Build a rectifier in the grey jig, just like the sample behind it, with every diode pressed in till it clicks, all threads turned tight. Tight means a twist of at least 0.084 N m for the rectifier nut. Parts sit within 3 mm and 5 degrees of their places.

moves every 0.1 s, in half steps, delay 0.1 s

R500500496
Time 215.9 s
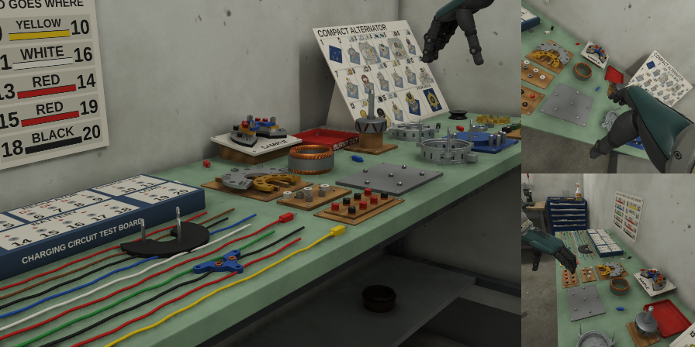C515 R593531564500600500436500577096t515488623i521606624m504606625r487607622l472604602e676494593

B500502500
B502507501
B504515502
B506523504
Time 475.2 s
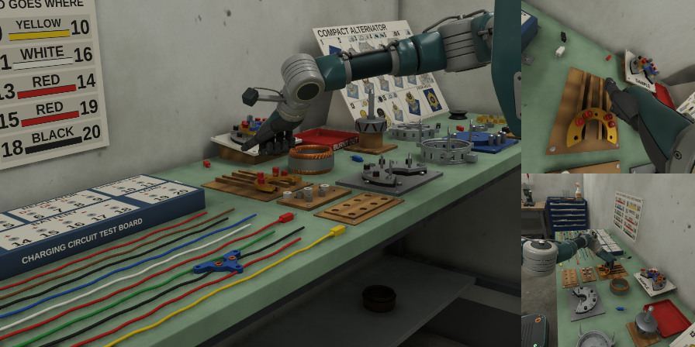C515 R504585564500600500456500590000t556599578i522550566m505551569r488547565l471546560e598524552

R500506496500496500500i501500496m500500496r500500497
R500504494m500501496r500500497l500500498
R502504494500498500500i500501497m500501496r500500497
R500504494500498500500i500501497m500501496r500501497l500500498
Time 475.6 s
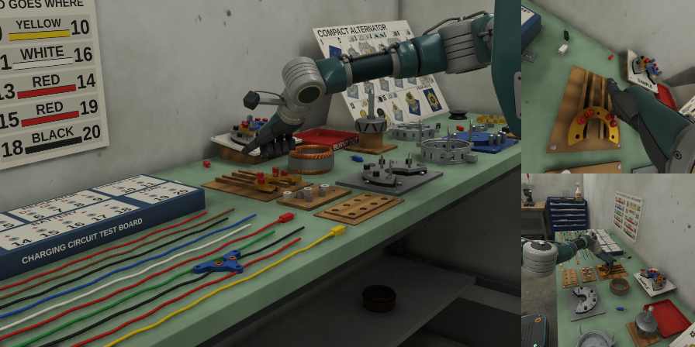C515 R504586564500600500454500589000t554600578i523550563m505550565r488547562l471546559e598525552

R500506496500496500500i500501496m500501496r500501497
R500506496m500501496r499501497l500500498
R502504496i500501496m500501496r499501497
R502502496m500501496r500501497
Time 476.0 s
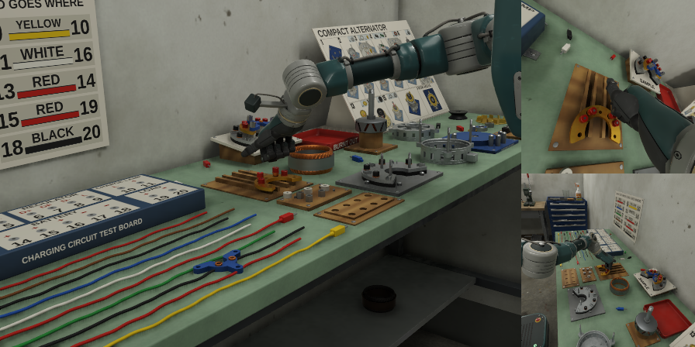C515 R504588564500600500452501588000t554600578i523549560m505549562r488547559l471546556e598525552

R500502496i500501496m500501496r500501497l500500499
R500502498m500501496r500501497l500500499
R500502496i500501496m500501496r500501497l500500499
Rm500501496r500501497l500500499
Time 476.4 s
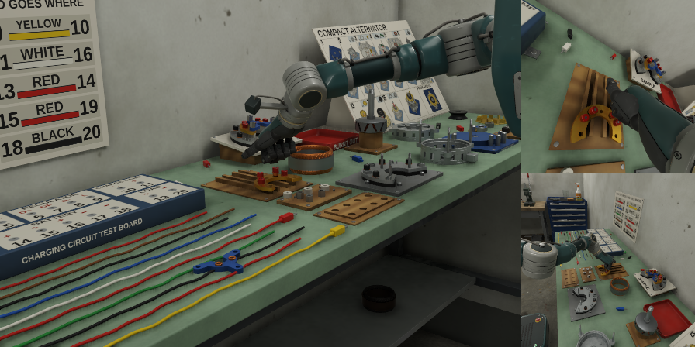C515 R504588563500600500452501588000t554600578i523547558m505547559r488546557l471546555e598526552

R500500496m500501496r500501497l500500499
R500500498m500502496r500501497
Rm500502496r500501497l499500499
Rm500502496r500501497
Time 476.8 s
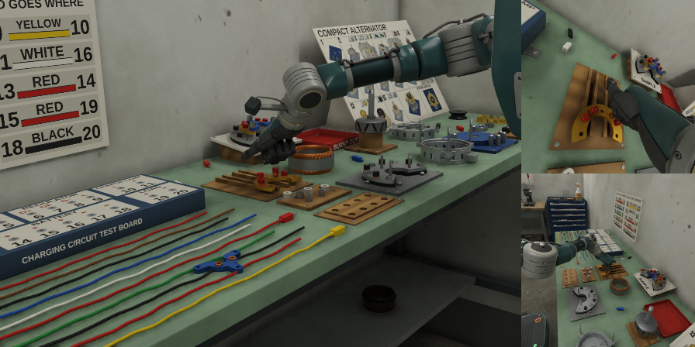C515 R504589563500600500452501588000t554600578i523547556m505546556r488545556l471546554e598526552

Rr499501497l500500499
R500504498r499501497l500501499
R500508498r500501497
R500510498r500501497l500500499
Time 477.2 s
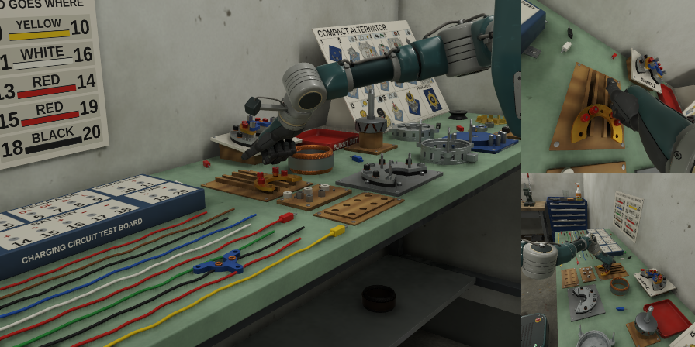C515 R504589563500600500452501588000t554600578i523547556m505545553r487544553l471546553e598526552

R500512496r500502497
R502528496r500502497l500500498
R502542494r500502497
R504542494r500502497
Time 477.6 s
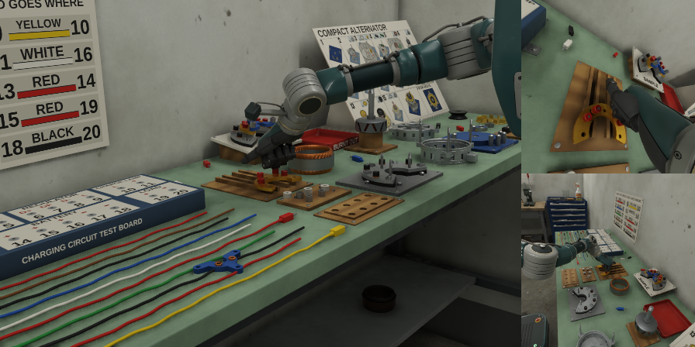C515 R504592563500600500452500588000t554600578i523547556m505545552r488543551l471545552e598528551

R506536494498498498500r500502497
Rr500502497l500501499
hold
Rr499502497
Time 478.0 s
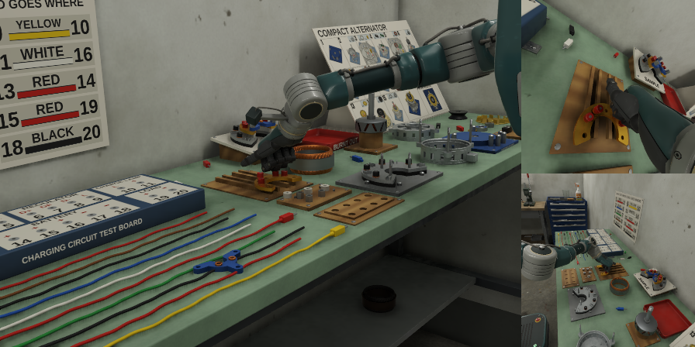C515 R503593564499600501451498587000t554600578i523547556m505544551r488542547l471545552e597529551

Rl500500498
R506528492
R506516494
R504498492
R499478488l499501499
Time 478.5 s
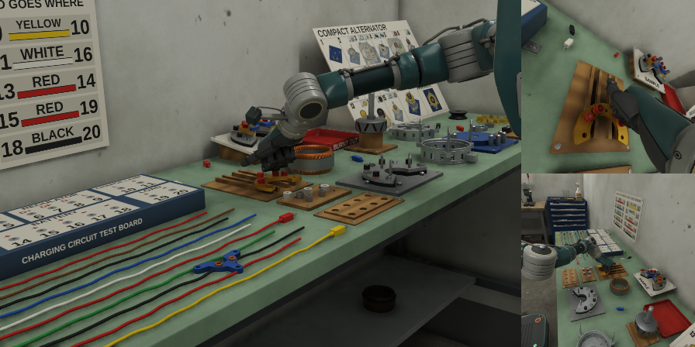C515 R503593564500600501451499587000t554600578i523547556m505544551r487542546l471544550e597529551

R491462482e490480503
R476466467r500502499e472482495
R463486452l500501498
R466502456
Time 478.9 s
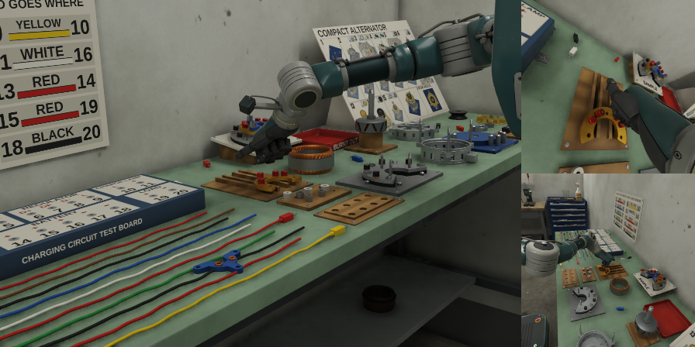C515 R499587557500600500451500587000t554600578i523547556m505545553r487542546l470544550e593526550

R478506471
R491504486
Rl500501498
hold
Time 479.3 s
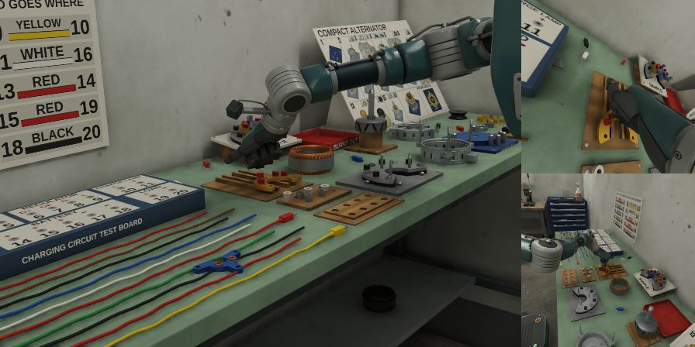C515 R496588554500600500451500587000t554600578i523547556m505545553r487542546l471544549e590527549

hold
R500506494
R500512494l500501499
R500514496
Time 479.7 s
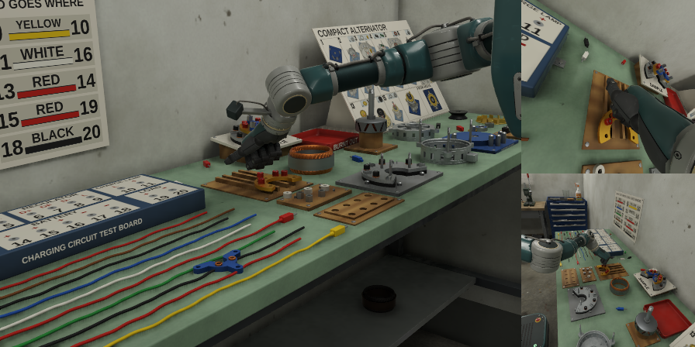C515 R496590554500600500451500587000t554600578i523547556m505545553r487542546l471543547e589528548

R500514498
R502528496l499501499
R504544496
R506542496
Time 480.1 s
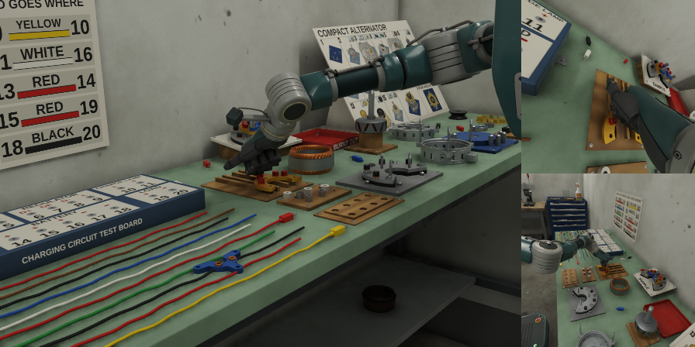C515 R495592553499600501451499587000t554600578i523547556m505544551r487542546l471543547e589530547

R508538498l500501499
hold
hold
R508518498l500501499
R508496498e504490506
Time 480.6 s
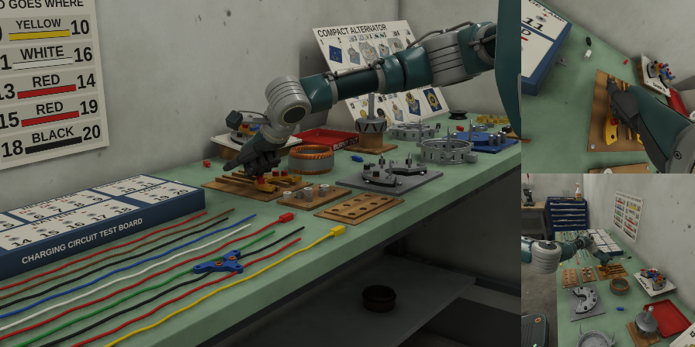C515 R495592553499600502451498587000t554600578i523547556m505544550r487542546l471543547e588530547

R506468500e507476510
R504440500l500501499e507468512
R504432496
R502450494i500501499m500502499r500501501l500500501
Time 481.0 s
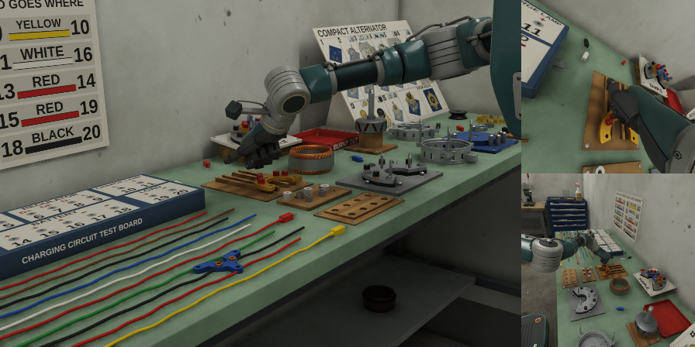C515 R496585554500600500451500587000t554600578i523547556m505545553r487542546l471543546e590524549

R500474498l500500501
Ri501502499m500503499r500502499l499501498
hold
hold
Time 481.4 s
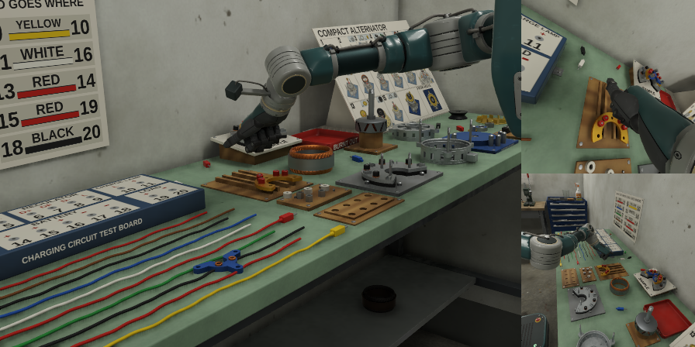C515 R496580554500600500451500587000t554600578i523546556m505545553r487542548l471543547e590523550

R502516498
R502536500l500501499
R502544500
R502536500
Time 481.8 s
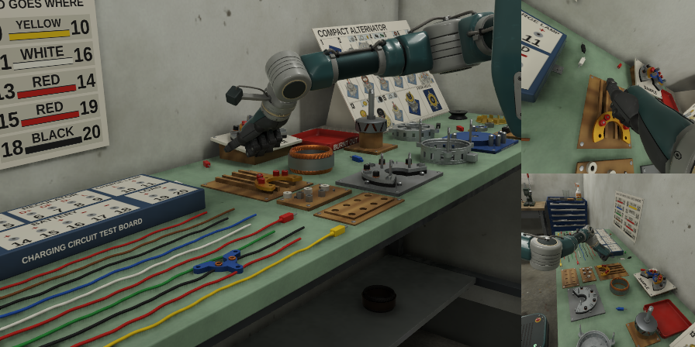C515 R496585554500600500451500587000t554600578i523546556m505545553r487542546l470543545e590526549

R502520500l500501499
hold
R500500496
Rl500501499
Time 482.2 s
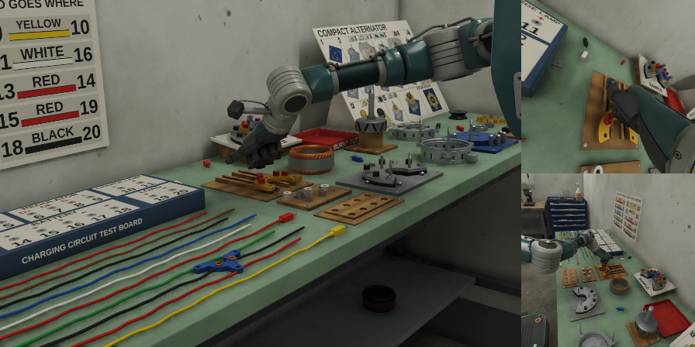C515 R496589554500600500451500587000t554600578i523546556m505545553r487542546l471543544e590527549

hold
R500504498
R498508498
R498512496
R500514496
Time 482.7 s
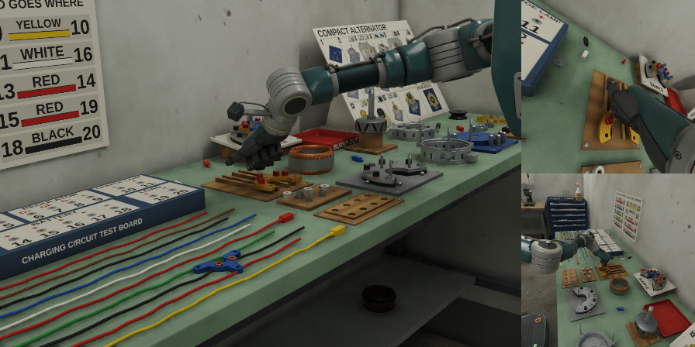C515 R496590554500600500451500587000t554600578i523546556m505545553r487542546l471543544e590528548

R502532496e494510494
R502548496500502500500
R506550494
R508548492
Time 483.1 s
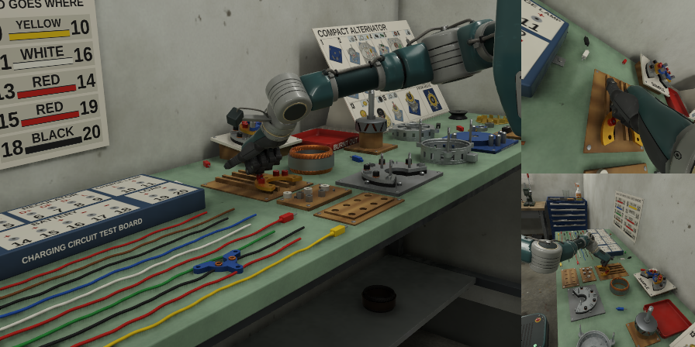C515 R495592555498600502452498588000t554600578i523546556m505544551r487542546l471543544e588529547

hold
hold
hold
R507526490
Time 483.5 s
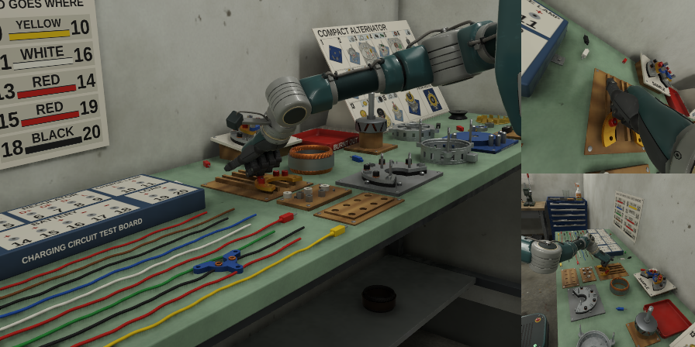C515 R495593555499600502452498588000t554600578i523546556m505544551r487542546l471543544e588530547

R507512490
R506490492
R504468494
R502446496
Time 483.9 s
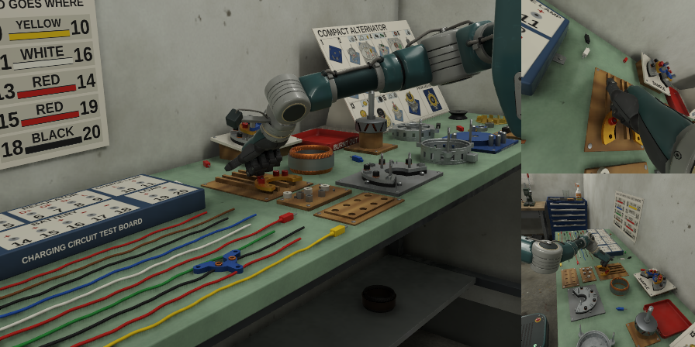C515 R495591554500600500452500588000t554600578i523546556m505545553r487542546l471543544e589528548

R502438498e503468510
R502452496
R502468498
R500484498
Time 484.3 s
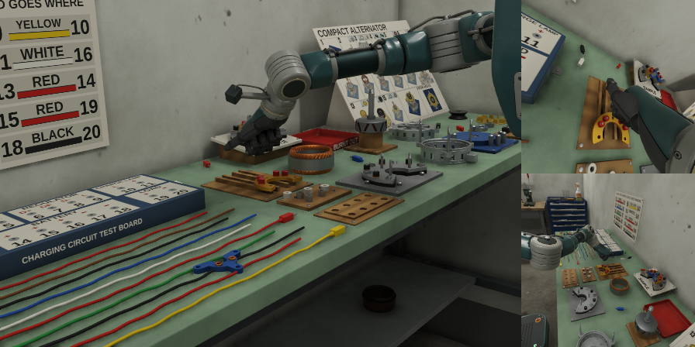C515 R496580554500600500452500588000t554600578i523546556m505545553r487542546l471543544e590523550

R500494498
hold
hold
Rt503498501i500498498m500501493r500502497
Rt515484511i499486517m500500496r500502498
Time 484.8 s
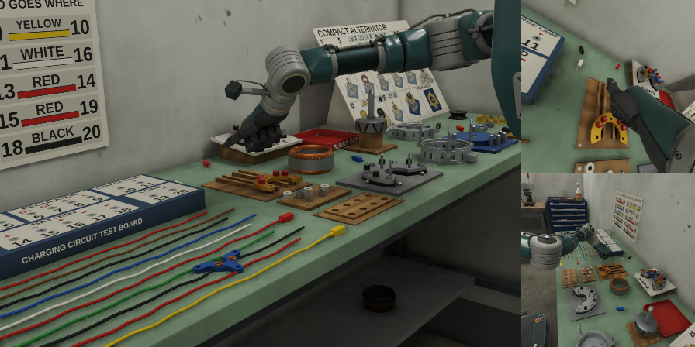C515 R496580554500600500452500588000t555600578i523546556m505545552r488542546l471543544e590523550

Rt516453531i497493548m501498506r501499503l501499501
Rt492422543i495530568m501498515r502498511l502498503
Rt452411535i494574549m501500521r502499514l505497509
Rt445432516i495559522m500501517r501500513l507497513
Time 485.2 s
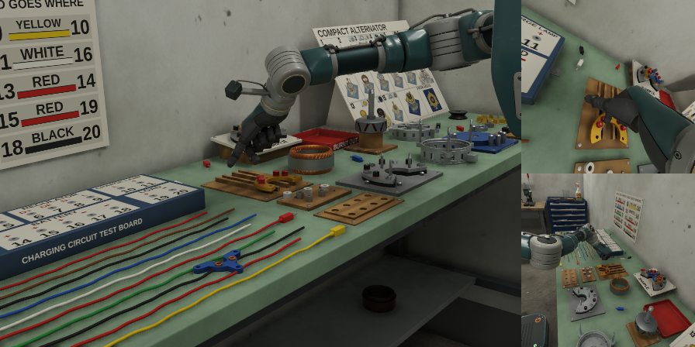C515 R496580554500600500452500588000t564542616i520552618m506542560r489540553l472541546e590523550

Rt463462500i497536498m500502509r501499508
Ri499511497m500501504r500500506l503500506
Rt496494498r500500504l501501503
Rt497503501i499496501
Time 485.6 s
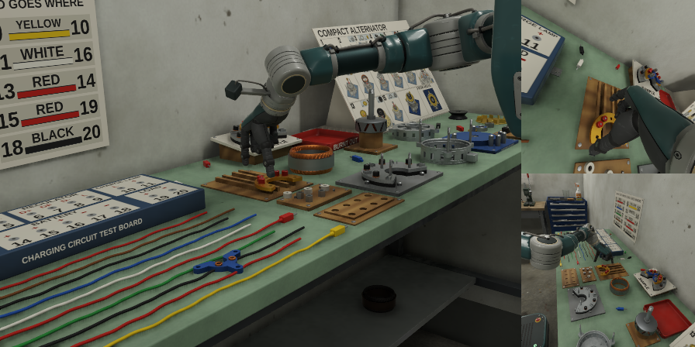C515 R496580554500600500452500588070t517489623i516605624m506543574r490540565l478539559e590523550

R506490496t498509501i499489502
R512480493500504500500t500515501i500489501
R523480489500508500500i500488500
R533490484502510500500t500509500i500490500
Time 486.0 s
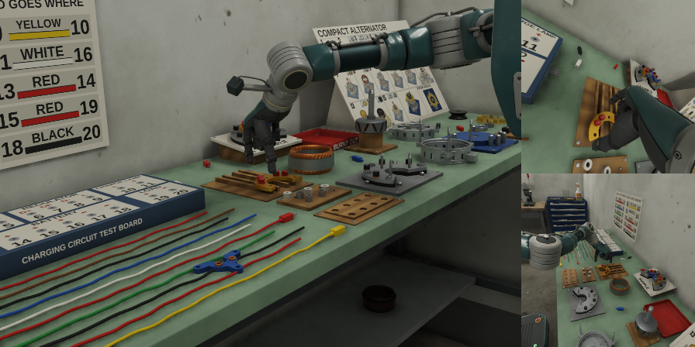C515 R498577553500600500455500589050t515503625i515592626m506543574r490540566l478539560e591522551

R539496484502510500500t500511500i500489500
R539498484500512500500t500512500i500489500
R539500482500512500500t500510500i500489500
R539500482500512498500t500509500i500488500e518498507
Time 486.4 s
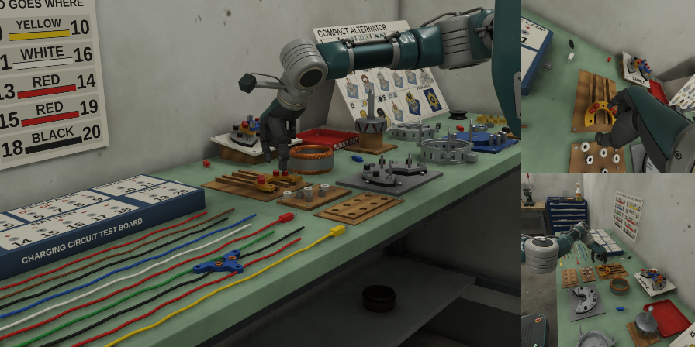C515 R507577550500600500462500593031t515515625i515578626m506543574r490540566l478539560e596523552

R539500484500512498500t500509500i500492500e518496507
R537498484500512500500t500509500i500494500
R537502484500512500500t501506498i501490498l501500499
R537506484500512500500t500500499i500498500l501500500
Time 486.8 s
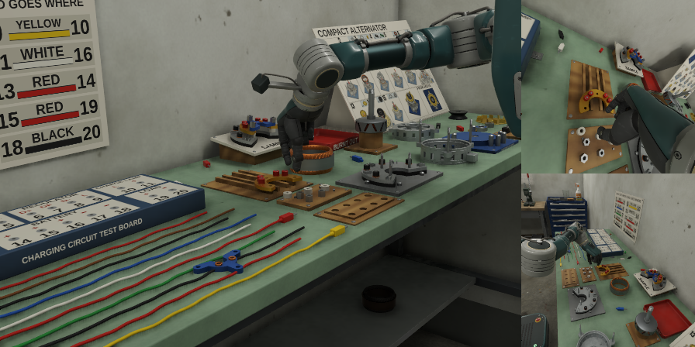C515 R515577547500600500471500596015t515525624i515568625m506543574r490540566l479539560e600523553

R533516486500510498500t500504499i500496499
R523522487500508498500t501517496i502485495m500500498r500500498l500500498
R514526491t500501501i500501500m500500501r500501500l499500500
R508526494m500500501r500500501l500500501
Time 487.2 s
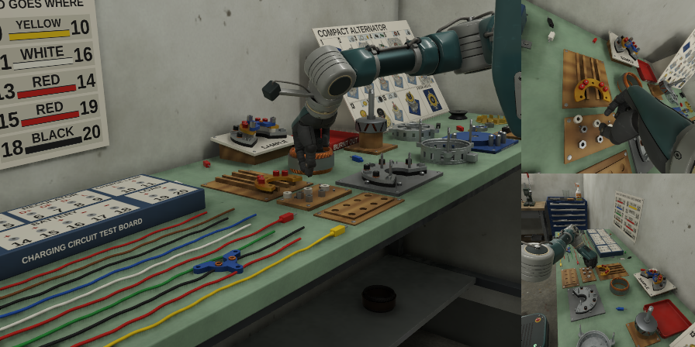C515 R520581545500600500476500597000t516535622i517557623m506543573r490540565l478539559e602526553

R504518498i498510503r500500501l500500501
Ri499504501
hold
hold
R500510496
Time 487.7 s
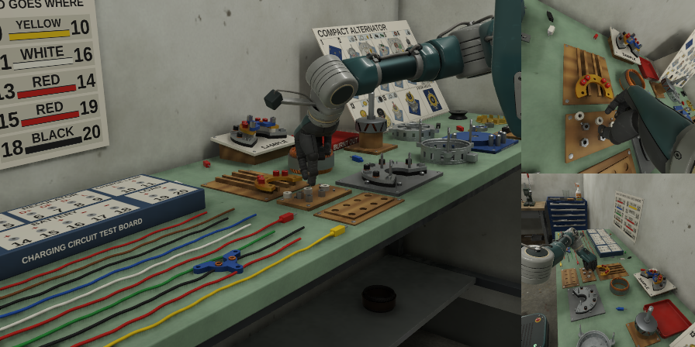C515 R521584545500600500476500597014t515526625i515567625m506543575r490540566l478539560e603527553

R500520496
R500524496e498506498
R498520496
R498510496
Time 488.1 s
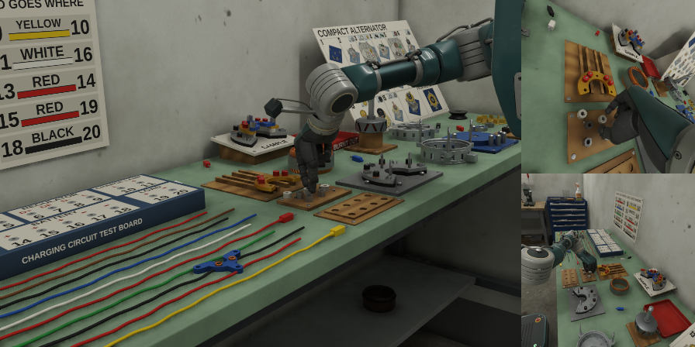C515 R520588545501600500476500597014t515526625i515567625m506543575r490540566l478539560e602528553

hold
hold
R502500498t500507500i500495500
hold
Ri500495500
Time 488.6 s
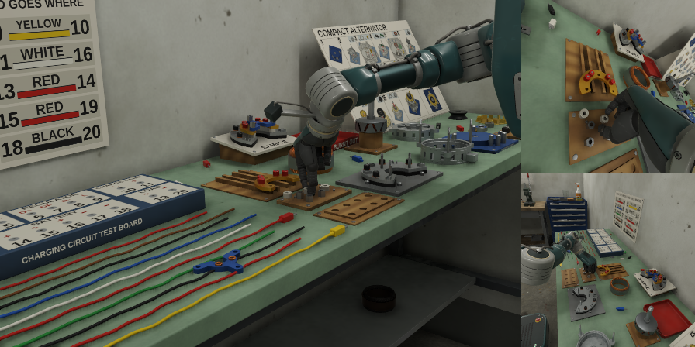C515 R521589545500600500476500597010t515529625i515565626m506543575r490540566l478539560e602529553

Rt500506500i501494500
Ri501494500
Rt500502499i501497499
Rt500506497i501493497m500500498r500500499l501500499
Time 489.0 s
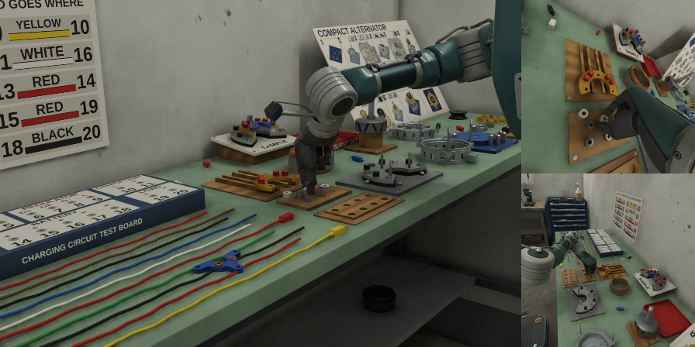C515 R521589545500600500476500597004t515533625i516562626m506543575r490540566l478539560e602529553

Rt501511496i502489496m500500497r500500497l501500497
Rt501512496i501489496m500500497
Rm500500497r500500497l501500497
Rm500500497r500500497l501501497
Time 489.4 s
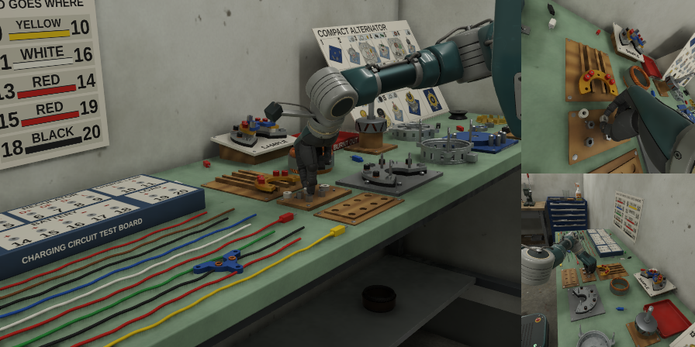C515 R521589545501600500476500597003t515534624i516560625m506544571r490540563l479539557e602529553

Rt502511497m500500497
Rm500500497r500500497l500500498
R500488498m500500497r500501497l500500498
R500470498
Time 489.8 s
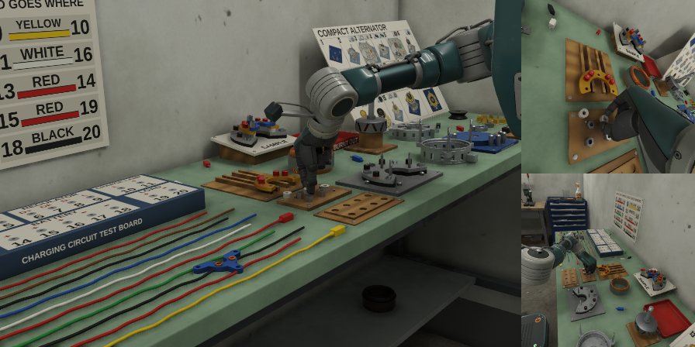C515 R521589545501600500476500597003t515534624i516560625m507544568r490540560l479540554e602529553

R508448502m500500497r500501498l500501498
R522430509500498500500
R547434522500492500500m500500497r500501498e559460521
R572456536500484500500e593462521
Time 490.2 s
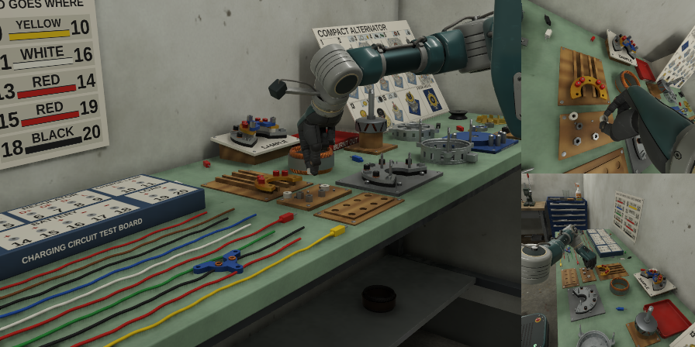C515 R524577547500600500475500597003t515534624i516560625m507544565r490541558l479541552e605525554

R590478545500480500500m500501498l500501499e623470516
R597492547500480500500r499501499
R597498547500482500500
R597500547498482500500
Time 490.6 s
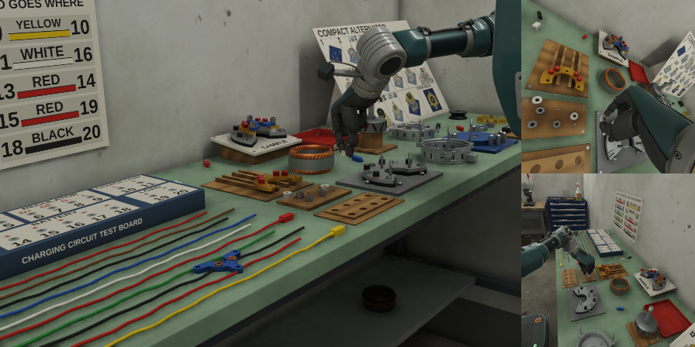C515 R543573557500600500462500592004t515534624i516560625m507545563r490542556l478542551e629518557

R597498547498482500500
R597498547500482500500
R592498545500482500500
R586498542500484500500
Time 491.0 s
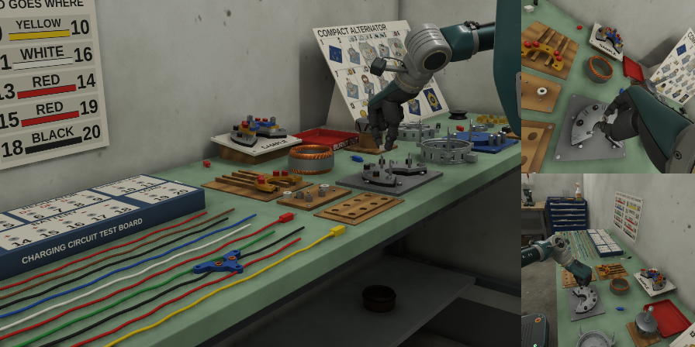C515 R566573568500600500448500586004t515534624i516560625m507545563r490542556l478542551e661511549

R568504533500488500500
R543514520500492500500
R518516509
R506508502
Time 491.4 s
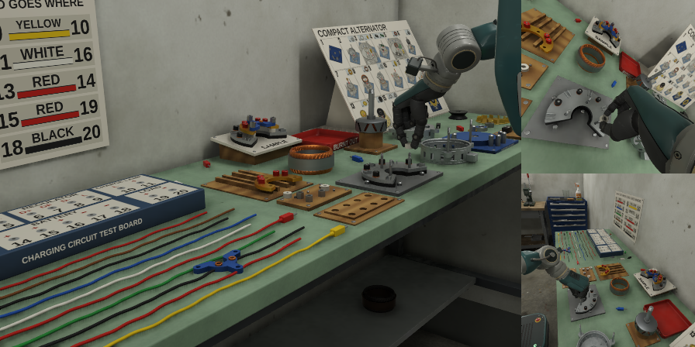C515 R576575574500600500443500582004t515534624i516560625m507545563r490542556l478542551e671509544

hold
hold
R500504498
R500510498
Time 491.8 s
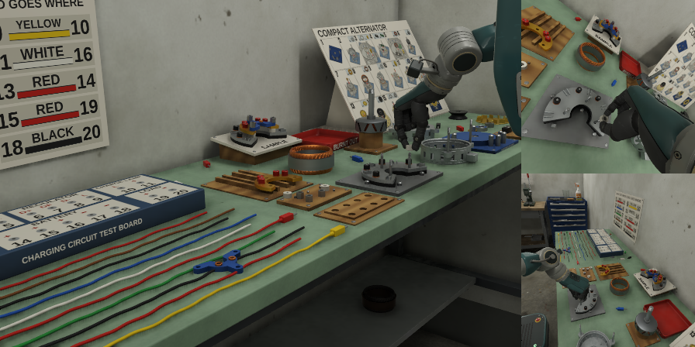C515 R577576574500600500443500582004t515534624i516560625m507545563r490542556l478542551e671508543

R500514498
R500512498502498500500
R500506498
R500502498500500500500
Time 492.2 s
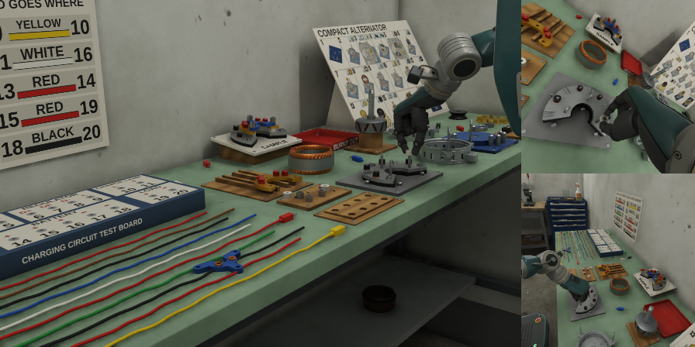C515 R576579574500600500442500582004t515534624i516560625m507545563r490542556l478542551e671509544

hold
hold
R500504496
R500510496
